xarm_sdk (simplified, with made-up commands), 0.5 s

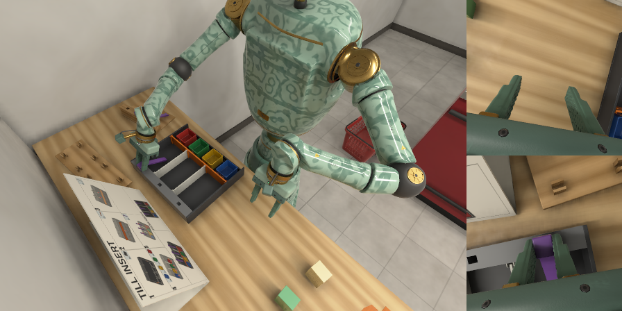R 609 -170 65, 39 3 -92, 7 -100 0, 23. L 430 271 153, 34 2 -94, 8 -100 0, 60. Base. Camera 745 466 857, -42 -44 -79, -74 67 2
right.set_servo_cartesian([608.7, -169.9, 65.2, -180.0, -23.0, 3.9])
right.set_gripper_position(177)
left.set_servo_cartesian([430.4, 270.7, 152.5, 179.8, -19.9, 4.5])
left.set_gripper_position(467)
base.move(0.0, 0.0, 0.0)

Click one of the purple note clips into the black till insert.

right.set_servo_cartesian([607.8, -170.1, 65.1, -180.0, -22.5, 3.9])
right.set_gripper_position(0)
left.set_servo_cartesian([432.7, 270.0, 151.9, 179.9, -19.8, 4.4])
base.move(0.1, 0.1, 0.0)
